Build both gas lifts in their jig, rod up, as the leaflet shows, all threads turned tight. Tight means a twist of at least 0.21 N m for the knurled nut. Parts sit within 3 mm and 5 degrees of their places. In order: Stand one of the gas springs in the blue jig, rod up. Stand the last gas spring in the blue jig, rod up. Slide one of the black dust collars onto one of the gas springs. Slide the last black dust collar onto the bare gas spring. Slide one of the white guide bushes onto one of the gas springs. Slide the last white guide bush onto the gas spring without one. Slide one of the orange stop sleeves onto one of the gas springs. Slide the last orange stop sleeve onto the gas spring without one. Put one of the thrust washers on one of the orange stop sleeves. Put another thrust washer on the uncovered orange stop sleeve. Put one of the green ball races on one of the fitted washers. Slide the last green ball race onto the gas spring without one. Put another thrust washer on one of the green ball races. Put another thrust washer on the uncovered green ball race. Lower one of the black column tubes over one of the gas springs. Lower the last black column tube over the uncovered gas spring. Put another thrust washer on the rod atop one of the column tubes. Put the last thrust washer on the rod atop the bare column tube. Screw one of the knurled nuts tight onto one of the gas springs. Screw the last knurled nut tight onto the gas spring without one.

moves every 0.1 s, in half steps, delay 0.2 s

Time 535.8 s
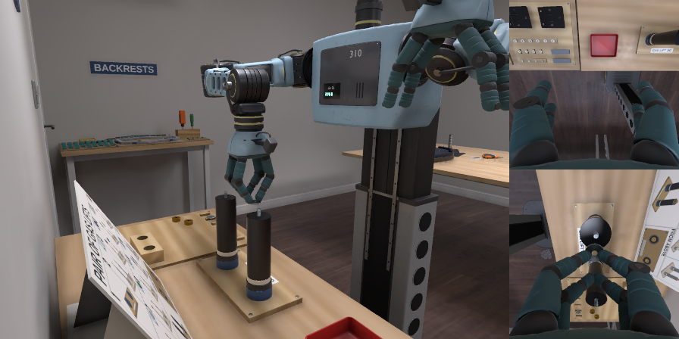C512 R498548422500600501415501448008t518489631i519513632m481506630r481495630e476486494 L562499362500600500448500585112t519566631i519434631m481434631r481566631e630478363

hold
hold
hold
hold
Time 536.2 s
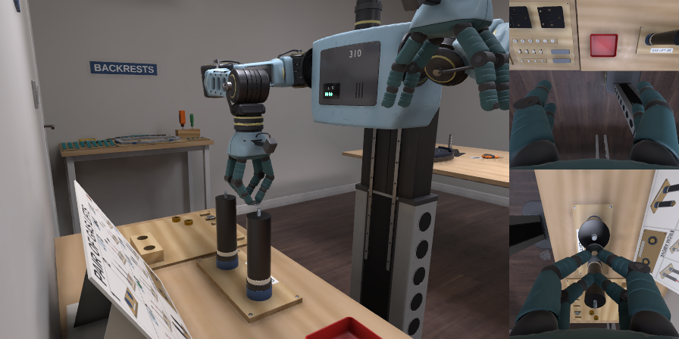C512 R498548421500600500415500447008t518489631i519513632m481506630r481495630e476487494 L562499363500600500448500585112t519566631i519434631m481434631r481566631e630478363

hold
R506498497
R513498487
R517500480
R517500480
R513502487
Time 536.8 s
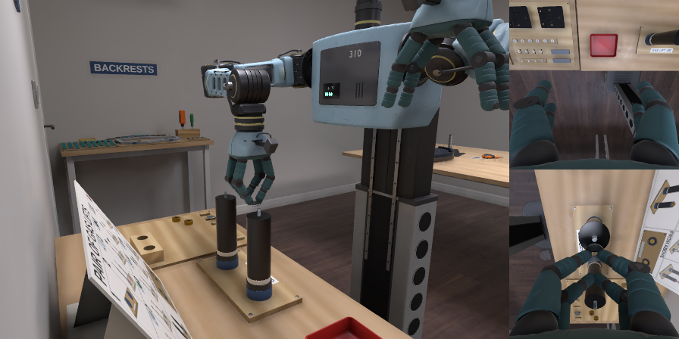C512 R499548420500600500415500447008t518489631i519513632m481506630r481495630e476487493 L562499363500600500448500585112t519566631i519434631m481434631r481566631e630478363

R506504494
R503504499
R501506503
R501506503
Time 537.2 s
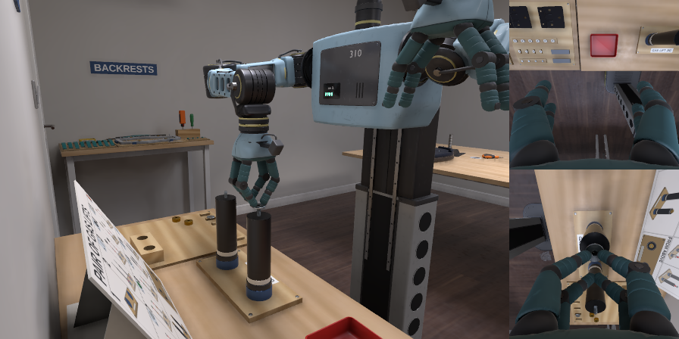C512 R501549417500600500415500448008t518489631i519513632m481506630r481495630e478487490 L562499362500600500448500585112t519566631i519434631m481434631r481566631e630478363

R501508503
R501512503
R501514503
R501516503
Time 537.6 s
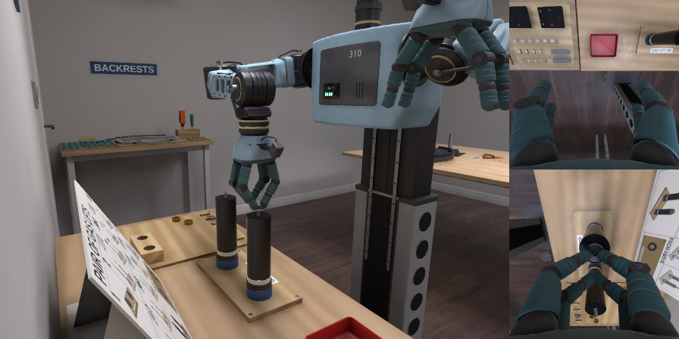C512 R501550417500600500415500448008t518489631i519513632m481506630r481495630e478488490 L562499362500600500448500585112t519566631i519434631m481434631r481566631e630478363

R501516503
R501512503
hold
hold
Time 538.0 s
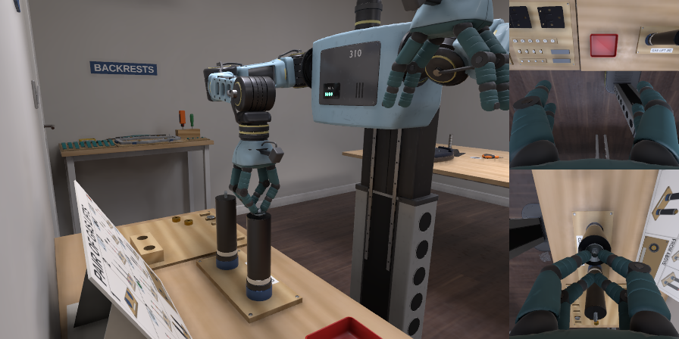C512 R501552417500600500415500448008t518489631i519513632m481506630r481495630e478489490 L562499362500600500448500585112t519566631i519434631m481434631r481566631e630478363

hold
Rt500509496i500484493m500490495r500509495
Rt500497499i500499498m500505500r500494500
Rt500483500i500515499m500522501r500477501
Rt500478500i500522499m500528501r500472501
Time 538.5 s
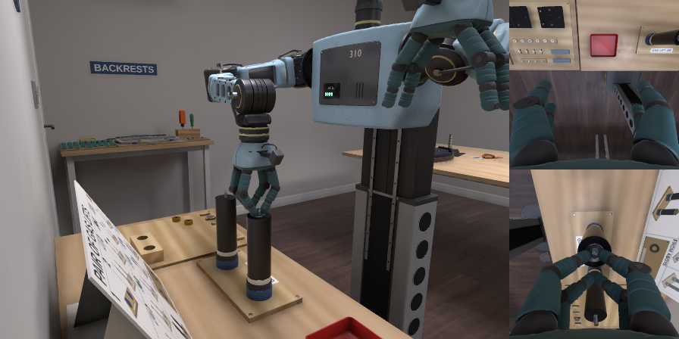C512 R501553417500600500415500448008t518488631i519513632m481506630r481494630e478489490 L562499362500600500448500585112t519566631i519434631m481434631r481566631e630478363

Rt500480500i500523500
Rt500491500i500513500r500488500
Ri500505500
Ri500501500
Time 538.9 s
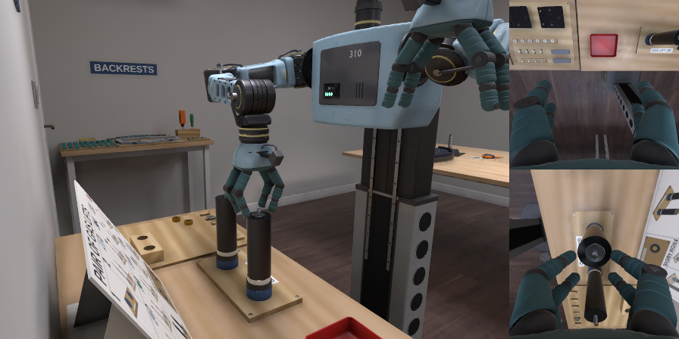C512 R501553417500600500415500448050t518467631i519532631m481531631r481469631e479489490 L562499362500600500448500585112t519566631i519434631m481434631r481566631e630478363

R498488511500502500500
R494472522500504500500
R486460547500512500500
R475462583500522500500e462478573
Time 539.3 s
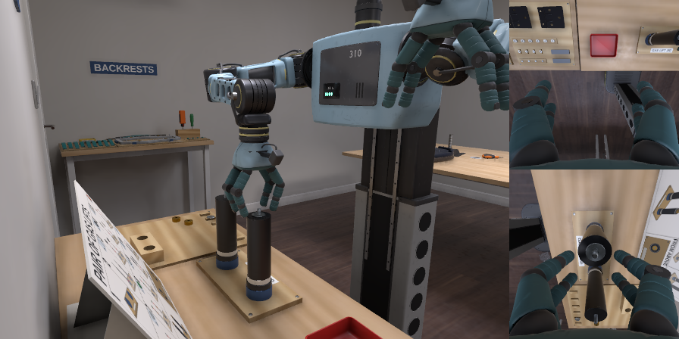C512 R501553417500600500415500448053t518466631i519535631m481534631r481466631e478489490 L562499362500600500448500585112t519566631i519434631m481434631r481566631e630478363

R463468613500532500500e454480605
R459474632500536500500e456484625
R458482638500538500500e465488635
R460492639503538499500e476492635
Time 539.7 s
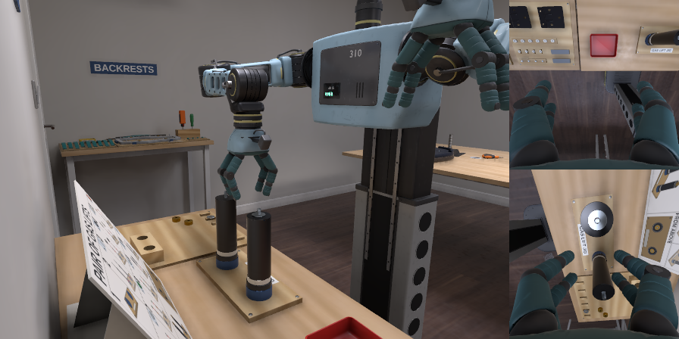C512 R496547430500600499409500458053t518466631i519535631m481534631r481466631e473486500 L562499362500600500448500585112t519566631i519434631m481434631r481566631e630478363

R459508636503538499500e488498639
R460528634503538499500e500504637
R460546630503538499500
R461560628503536499500
